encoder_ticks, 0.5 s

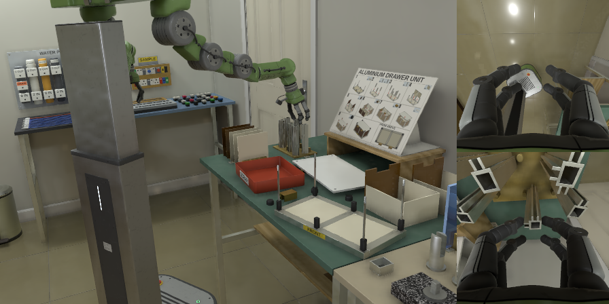R joints 8 51 9 28 148 84 91, 740 -323 143, 26 -16 -95, 53 85 0, 26, tips 18 -21 147, 18 21 147, -18 21 147, -18 -20 147. L joints 39 -19 87 46 118 150 -132, 403 452 239, 0 0 -100, 85 -53 0, 40, tips 18 28 147, 18 -28 147, -18 -28 147, -18 27 146. Torso joints 826. Base. Camera -992 -1248 621, 75 59 -30, 60 -80 -6
2141,2624,2152,2365,3732,3008,3081,26,18,-21,147,18,21,147,-18,21,147,-18,-20,147,2487,1830,3034,2572,3396,3754,543,40,18,28,147,18,-28,147,-18,-28,147,-18,27,146,826,0,0,2048

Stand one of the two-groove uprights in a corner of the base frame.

2140,2605,2183,2382,3720,3043,3064,5,18,6,133,18,-17,126,-18,-16,127,-18,17,126,2487,1830,3034,2572,3396,3754,543,39,18,28,146,18,-28,146,-18,-28,146,-18,28,146,826,0,0,2048
